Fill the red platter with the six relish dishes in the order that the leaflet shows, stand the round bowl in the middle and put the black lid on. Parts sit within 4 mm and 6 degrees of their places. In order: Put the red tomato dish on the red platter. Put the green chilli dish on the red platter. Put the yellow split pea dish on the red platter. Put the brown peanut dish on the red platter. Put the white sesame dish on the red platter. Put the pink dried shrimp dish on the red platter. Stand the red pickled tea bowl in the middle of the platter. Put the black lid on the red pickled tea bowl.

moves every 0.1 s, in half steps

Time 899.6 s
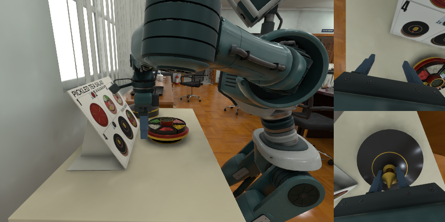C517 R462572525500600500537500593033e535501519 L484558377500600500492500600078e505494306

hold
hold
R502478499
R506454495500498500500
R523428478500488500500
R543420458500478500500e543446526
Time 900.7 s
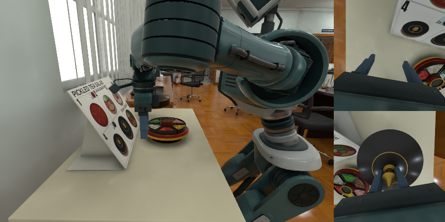C517 R480549502499600500500500600033e550485528 L484558377500600500492500600078e505494306

R562476395497450499500
R556480391499450498500e494478487
R553482385499448498500e481476478
R545486382497450499500e471476469
R540490381497452499500
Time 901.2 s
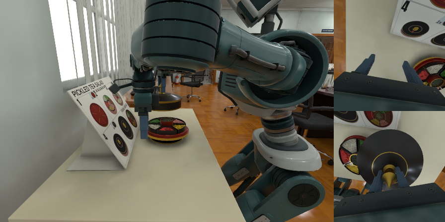C517 R494544473500600499456501590033e548480524 L484558377500600500492500600078e505494306

R533494381497456499500
R529498381499458498500
R520504390500466500500
R513510404498474501500
R507516429497482499500e460498452
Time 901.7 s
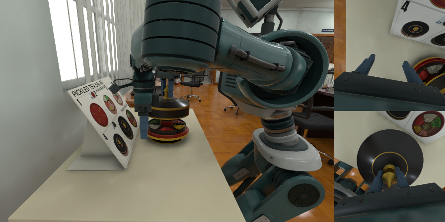C517 R500544444501600499429501570033e534476510 L484558377500600500492500600078e505494306

R502518453497490499500e473500466
R501514478
hold
hold
hold
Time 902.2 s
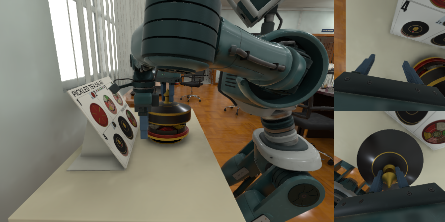C517 R501547438502600498426503567033e531477505 L484558377500600500492500600078e505494306

R497504508
R496510515501498502500
R497518512
R500524504500500500500
R500536500
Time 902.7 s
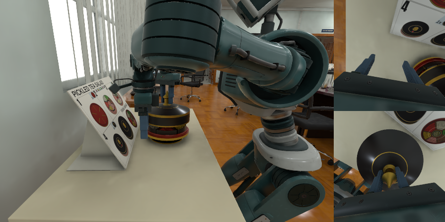C517 R500551440501600498425502566033e531479507 L484558377500600500492500600078e505494306

R500542500
R500540500
R500532500
R500524500
R502518499
